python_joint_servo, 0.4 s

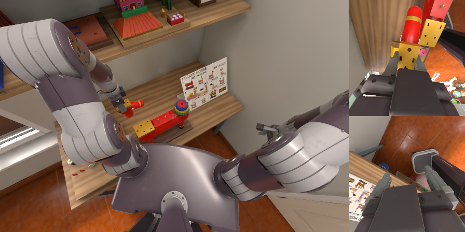R joints 46 14 26 123 -1 17 47, 257 -393 323, 0 -1 -100, -100 3 0, 94. L joints 30 1 26 120 -2 33 -78, 308 333 393, 0 2 -100, -76 -64 -1, 43. Torso joints 876. Base. Camera 4 10 972, 45 8 -89, 17 -99 0
right.servo_j([0.801, 0.236, 0.452, 2.142, -0.010, 0.302, 0.813])
right.gripper.move(0.094)
left.servo_j([0.518, 0.024, 0.447, 2.089, -0.027, 0.572, -1.366])
left.gripper.move(0.043)
torso.move(0.876)
base.move(0.000, 0.000, 0.000)

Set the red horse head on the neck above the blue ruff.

right.servo_j([0.802, 0.238, 0.452, 2.141, -0.007, 0.303, 0.810])
left.servo_j([0.185, 0.069, 0.392, 1.991, -0.006, 0.682, -1.051])
left.gripper.move(0.040)
